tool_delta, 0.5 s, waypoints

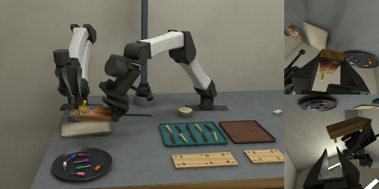R -244 353 1002, 49 4 -87, 87 11 49, 30. L -104 415 986, -57 82 7, 23 24 -94, 60. Camera 517, 0 33 95, 100 1 0

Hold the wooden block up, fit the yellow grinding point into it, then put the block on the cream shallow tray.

R503478459500500501500 L507438560485513510490
